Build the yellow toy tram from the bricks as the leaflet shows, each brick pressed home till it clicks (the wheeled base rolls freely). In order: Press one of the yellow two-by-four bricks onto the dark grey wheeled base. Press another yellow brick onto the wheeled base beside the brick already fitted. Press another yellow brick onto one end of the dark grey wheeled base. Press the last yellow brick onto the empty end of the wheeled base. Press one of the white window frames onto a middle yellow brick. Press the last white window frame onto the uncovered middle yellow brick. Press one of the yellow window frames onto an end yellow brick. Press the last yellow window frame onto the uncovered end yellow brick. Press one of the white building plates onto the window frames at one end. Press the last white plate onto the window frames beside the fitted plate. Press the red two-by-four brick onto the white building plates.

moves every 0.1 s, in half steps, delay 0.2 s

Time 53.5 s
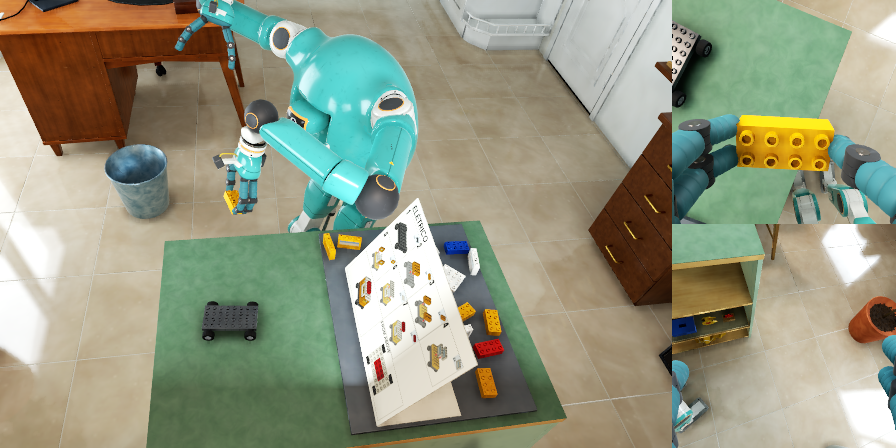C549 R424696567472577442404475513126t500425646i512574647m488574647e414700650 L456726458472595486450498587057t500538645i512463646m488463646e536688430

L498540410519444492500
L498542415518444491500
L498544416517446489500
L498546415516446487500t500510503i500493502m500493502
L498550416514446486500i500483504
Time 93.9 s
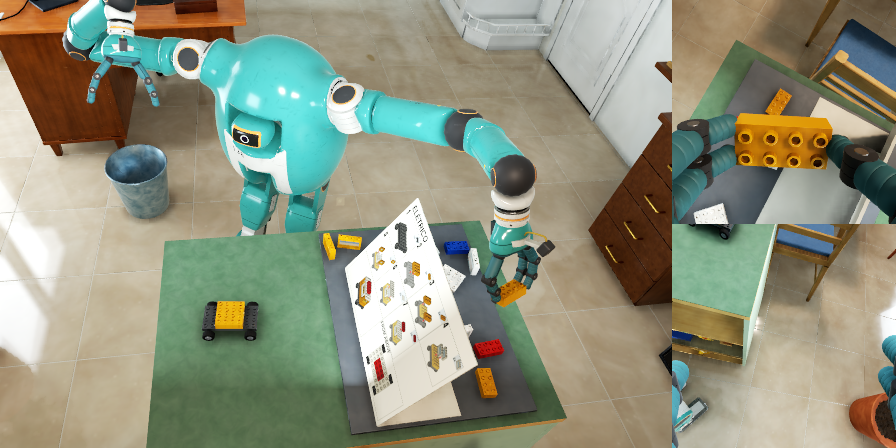C549 R383696511503577436410475465126t500425646i512574647m488574647e335700579 L595698384520591463414498449057t500536645i512462647m488462647e586676475

L391492497503544490500
L390496499503544492500
L390502499503542492500
L390502501501542493500
L390502501501542493500
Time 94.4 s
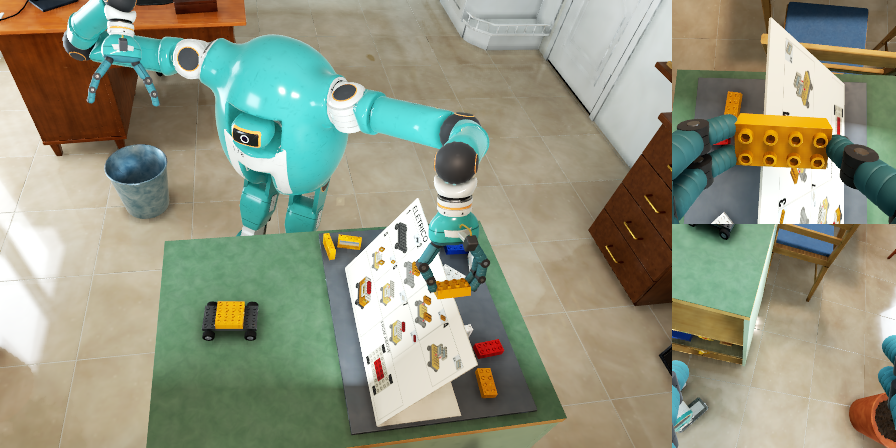C549 R383696511503577436410475465126t500425646i512574647m488574647e335700579 L565695383512590458401509490057t500536645i512462647m488462647e582675471

L391506503501542493500
L390514506503542490500
L392520509504544490500
L395526512506544489500e463504468
L396534516507544486500e462504470
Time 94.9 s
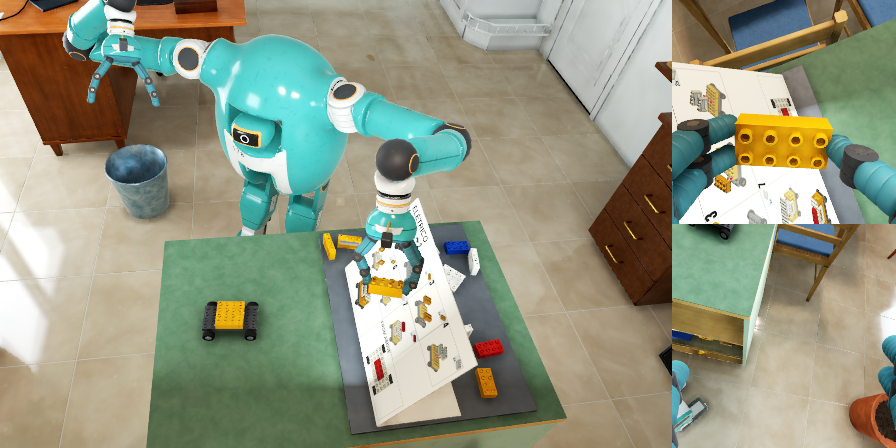C549 R383696511503577436410475465126t500425646i512574647m488574647e335700579 L535697384503590457406517530057t500536645i512462647m488462647e576677463

L400542519509546485500
L406548523512544487500
L412560527516544487500
L419566529516544487500
L424572531519544488500
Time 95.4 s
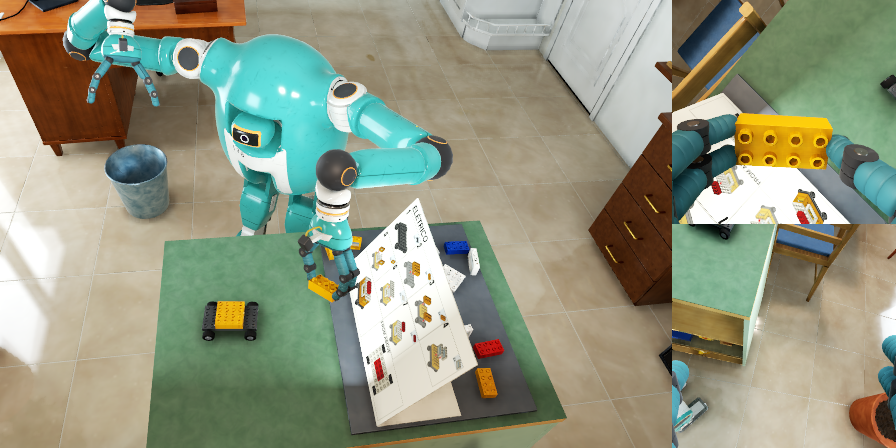C549 R383696511503577436410475465126t500425646i512574647m488574647e335700579 L507708390498594465430523567057t500536645i512462647m488462647e564680454

L427574534519544488500
L431576537520542490500
L433580538520542492500
L434580535521542494500
L434580533521540494500
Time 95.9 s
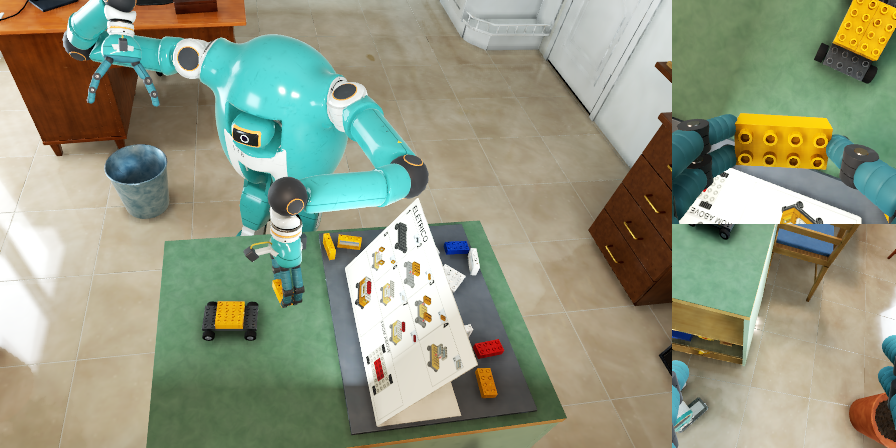C549 R383696511503577436410475465126t500425646i512574647m488574647e335700579 L487729400498599484466515593057t500536645i512462647m488462647e552687446

L441580524516532498500
L448580515513522499500
L463568504506512500500
L473550498
L488526498500502500500
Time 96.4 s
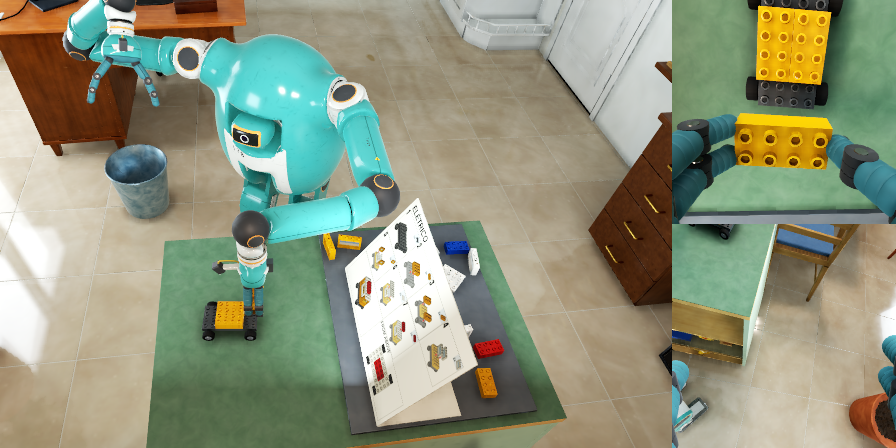C549 R383696511503577436410475465126t500425646i512574647m488574647e335700579 L471751407500600500495500600057t500536645i512462647m488462647e538698442

hold
hold
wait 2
L499510503499498498500
L499522503500498496500
L499530503500498496500
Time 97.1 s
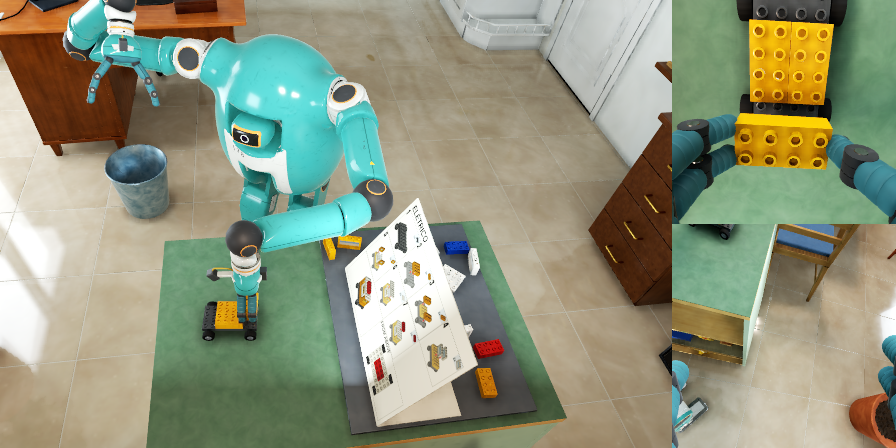C549 R383696511503577436410475465126t500425646i512574647m488574647e335700579 L469755406500600500497500600057t500536645i512462647m488462647e535702441

L498532501
L498528501
L500522500
hold
hold
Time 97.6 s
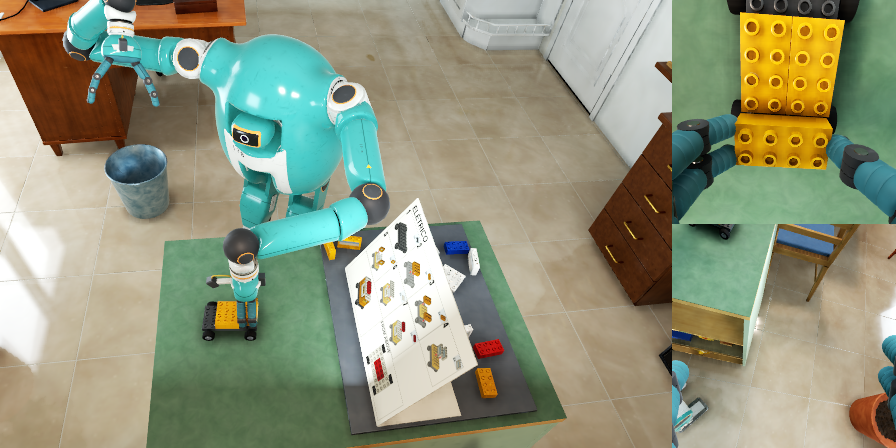C549 R383696511503577436410475465126t500425646i512574647m488574647e335700579 L468763407502600500495500600057t500536645i512462647m488462647e533705441

L498500501
hold
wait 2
L501502502
L501504502501500502500
L500506500
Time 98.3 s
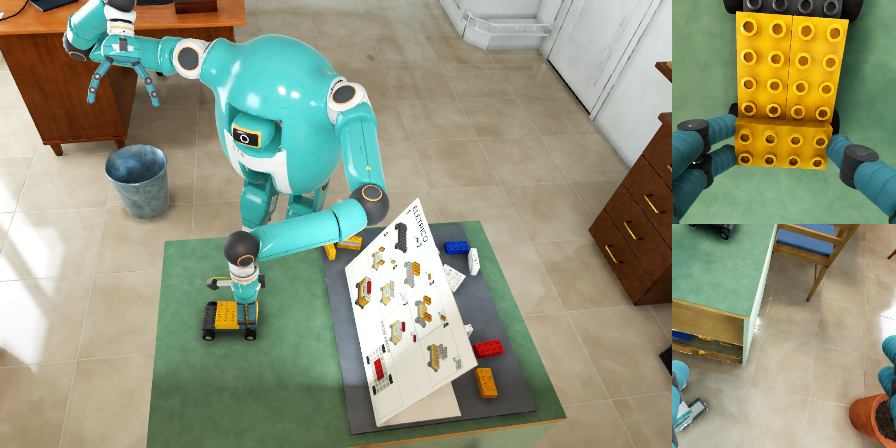C549 R383696511503577436410475465126t500425646i512574647m488574647e335700579 L468764407502600500495500600057t500536645i512462647m488462647e533706441

L499508498
L500510500
L500510500
L500514500501500497500
L500518500500500496500
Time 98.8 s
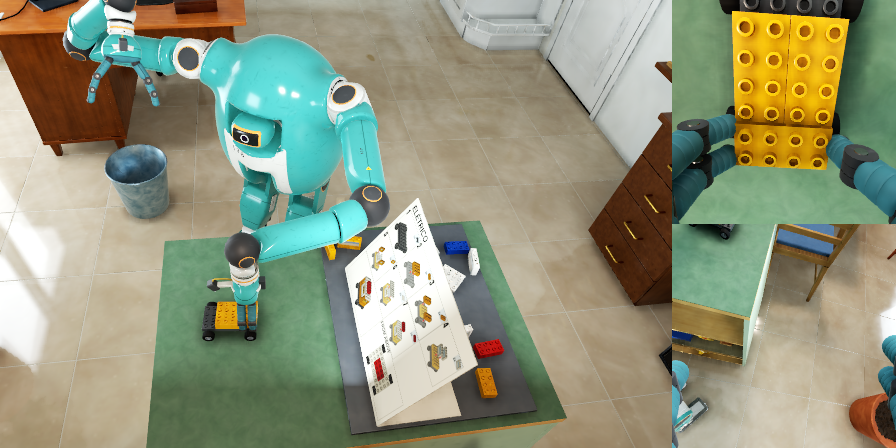C549 R383696511503577436410475465126t500425646i512574647m488574647e335700579 L468766407501600500495500600057t500536645i512462646m488462646e534706441

L500522500500502494500
L500526500
L503530501503500497500
L504530500
L504528500501500497500
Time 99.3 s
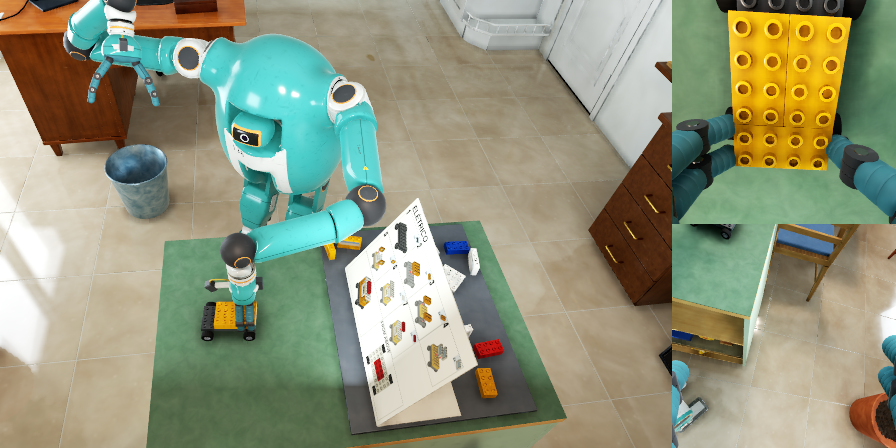C549 R383696511503577436410475465126t500425646i512574647m488574647e335700580 L467767407504600500496501600057t500536645i512462646m488462646e532707441

hold
L506520500
L506512500502500499500
L506506500502500504500
L504500500500500504500
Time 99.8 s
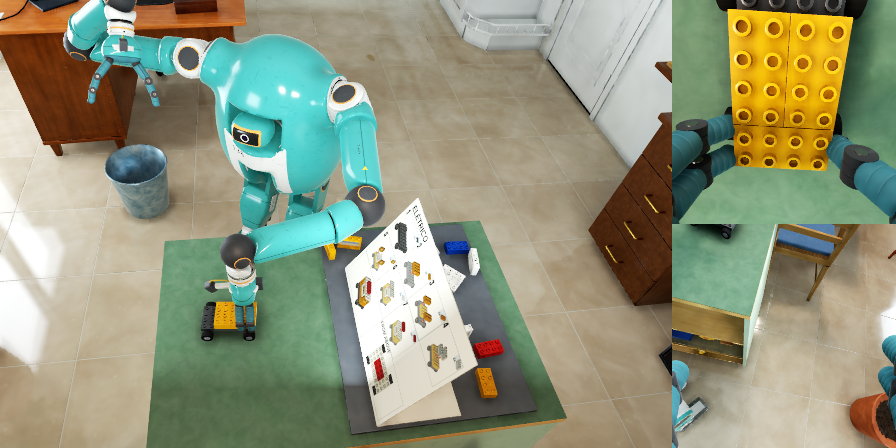C549 R383696511504577436410475465126t500425646i512574647m488574647e335700579 L467767407504600500496500600057t500536645i512462646m488462646e531707441

L504500500
L500500500501500502500
hold
hold
hold
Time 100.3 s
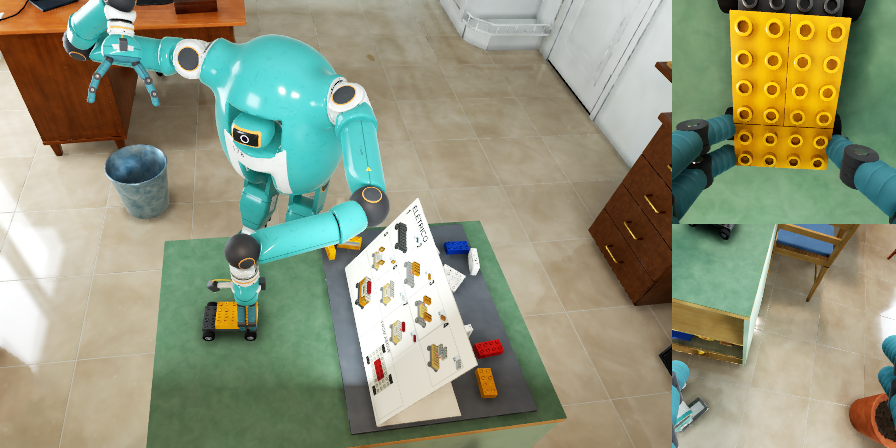C549 R383696511503577436410475465126t500425646i512574647m488574647e335700579 L468766407502600500496500600057t500536645i512462646m488462646e534707441

hold
L501502502
hold
hold
Lt500477494i500519497m500519497
L500500500t500492499i500506500m500506500
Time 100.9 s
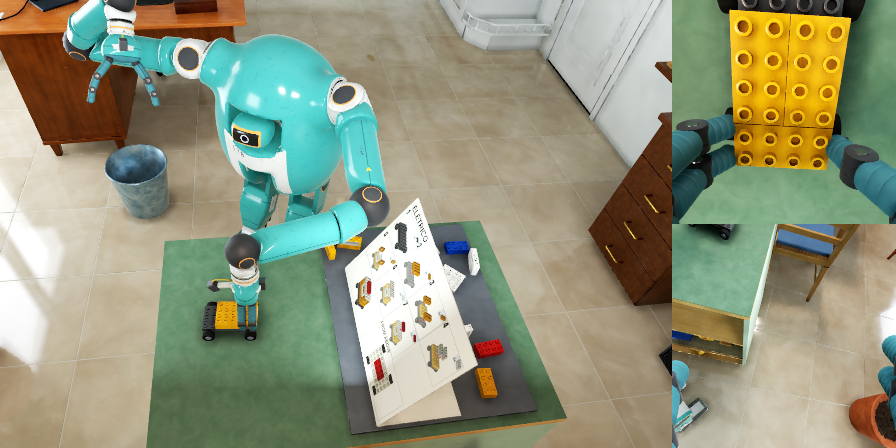C549 R383696511503577436410475465126t500425646i512574647m488574647e335700579 L468766407501600500496500600057t500536645i512462646m488462646e534707441

Lt500501500i500499500m500499500
L500498500t500502500i500498500m500498500
Lt500503500i500497500m500497500
L500494500t500503500i500496500m500496500
L502474499t500509500i500493500m500493500
L506452498498496501500i500495500m500495500
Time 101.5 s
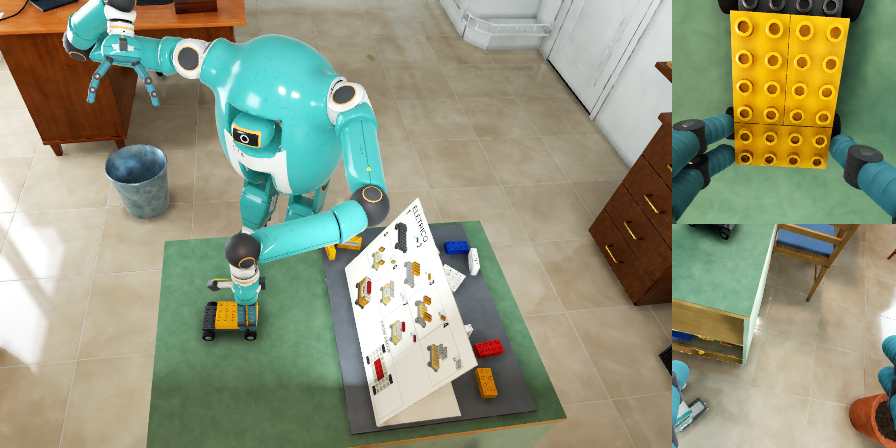C549 R383696511503577436410475465126t500425646i512574647m488574647e335700579 L468766407501600500496500600064t500540645i512459647m488459647e534707441

L523430488494482500500
L541418479488468503500
L554416474484460504500
L560418471483456505500t500500501
L561418469481454508500
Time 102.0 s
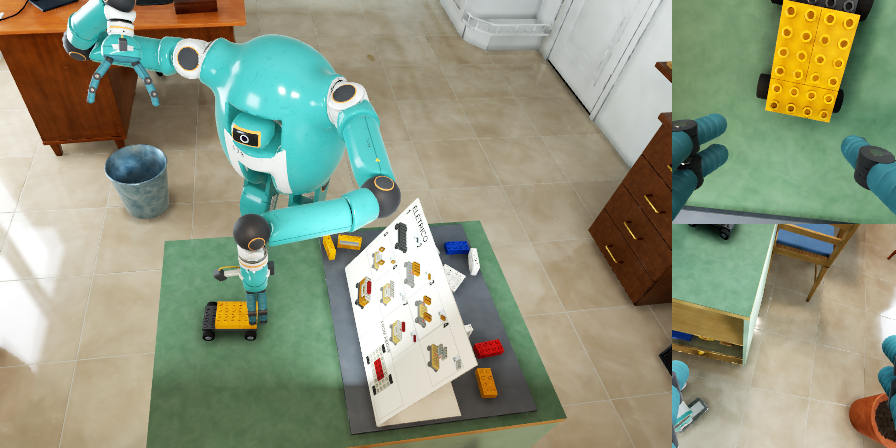C549 R383696511503577436410475465126t500425646i512574647m488574647e335700579 L474749404500600494479506598077t500548645i512454647m488454647e539699442

L561416469482454509500
L561416469483454511500
L561418469484454513500
L563420470484454513500
L567424473486454514500
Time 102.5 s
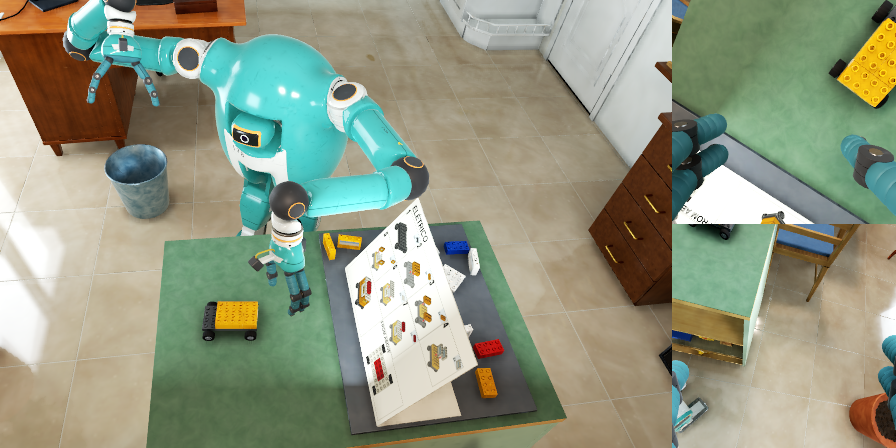C549 R383696511503577436410475465126t500425646i512574647m488574647e335700579 L491726395498597476439518577077t500548646i512454647m488454647e553689446

L571426473487454516500
L578434475487452516500
L585442476487452516500
L591446480490452517500
L595454483492452516500
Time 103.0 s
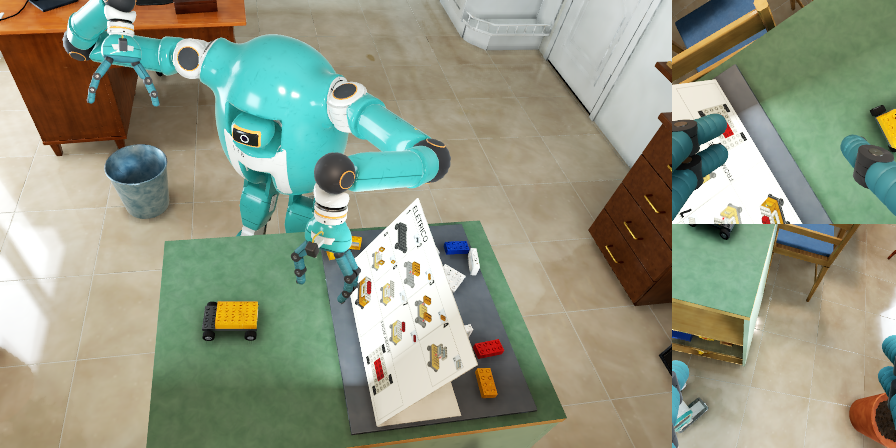C549 R383696511503577436410475465126t500425646i512574647m488574647e335700579 L511706387498593463409514540077t500548646i512454647m488454647e563681453

L598464486493452516500
L601474489495452515500
L603480493497452514500
L604488496497454514500
L607494498498456512500
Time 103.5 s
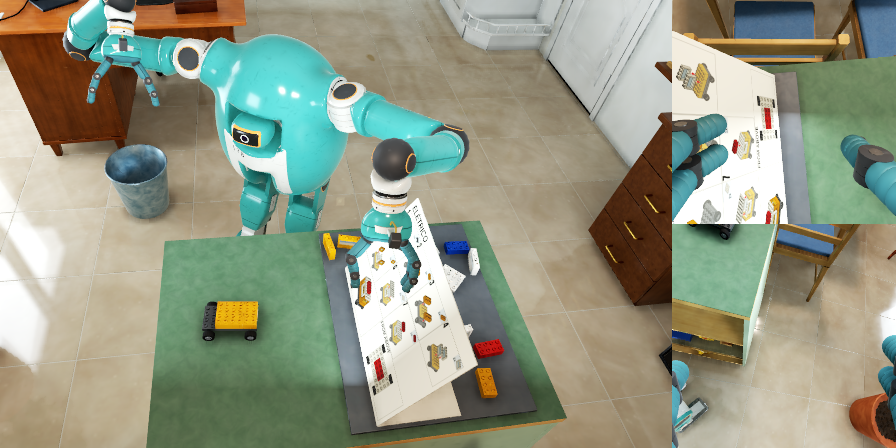C549 R383696511503577436410475465126t500425646i512574647m488574647e335700579 L538695383502590456400500495077t500548646i512454647m488454647e574678462

L607498498498456512500
L605500498498456512500
L606500500497456510500
L606502500497456510500
L607506502496454512500
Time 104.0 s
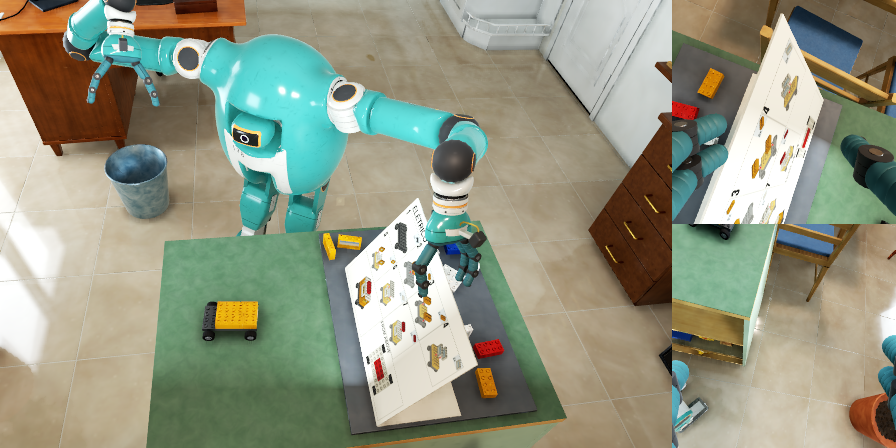C549 R383696511503577436410475465126t500425646i512574647m488574647e335700579 L567694382510590457412488454077t500548646i512454647m488454647e582676470

L607512504496452512500
L603518508497452514500
L598528512498450516500
L588540516499448518500
L579552520501448519500
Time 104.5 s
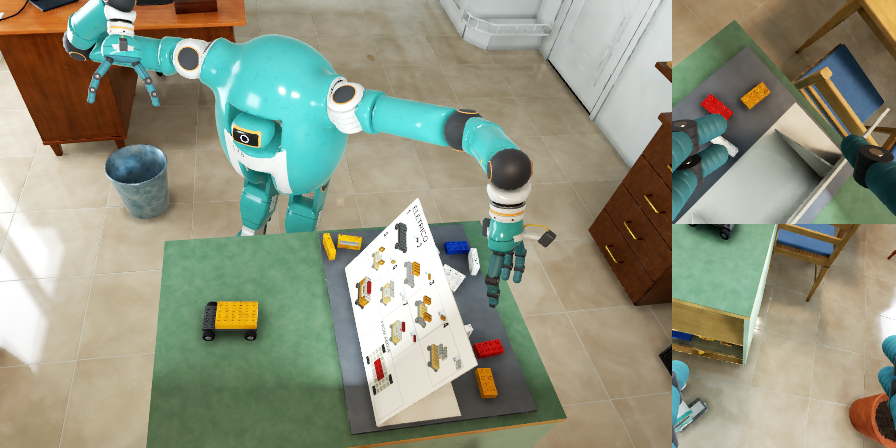C549 R383696511503577436410475465126t500425646i512574647m488574647e335700579 L596697384517590461443477421077t500548646i512454647m488454647e585676474

L566564525504448520500
L553576530506448521500
L537584532508450520500
L528592536511452521500
L520596537513454521500
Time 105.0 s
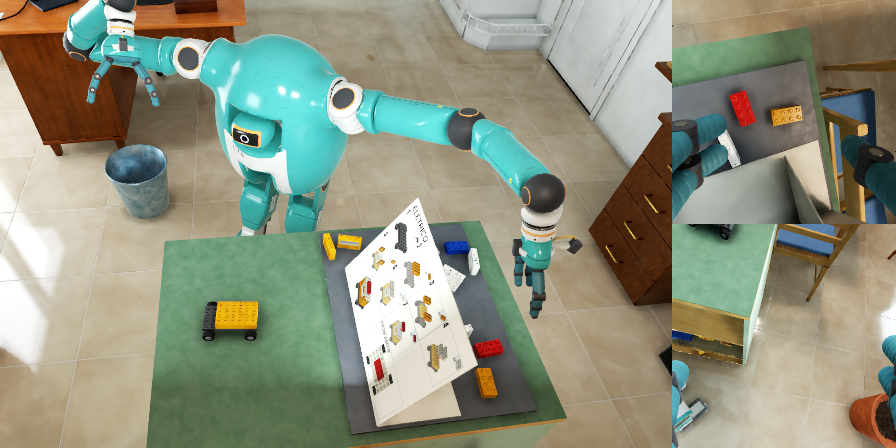C549 R383696511503577436410475465126t500425646i512574647m488574647e335700579 L615715391516595472492473404077t500548646i512454647m488454647e588677477

L516596539515454520500
L513598538514454518500
L513594538515456516500
L510574535511466511500
L506548530507480506500
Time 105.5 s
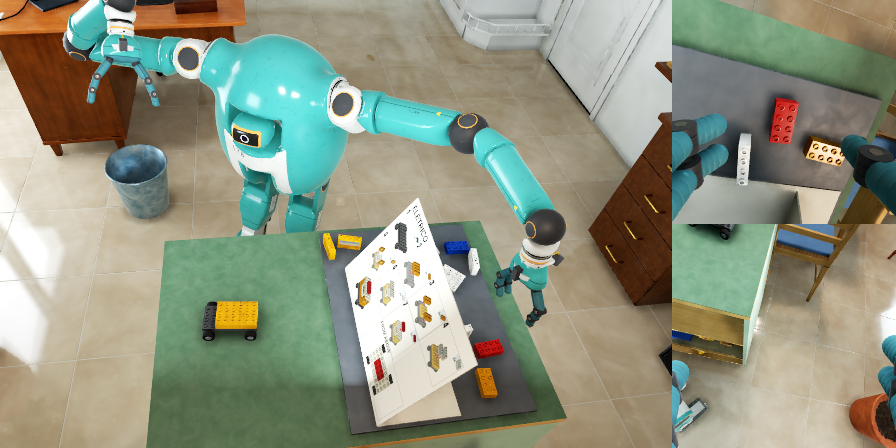C549 R383696511503577436410475465126t500425646i512574647m488574647e335700579 L620741402507599490539488409077t500548646i512454647m488454647e590681479

L503522518
L500506506
hold
hold
hold
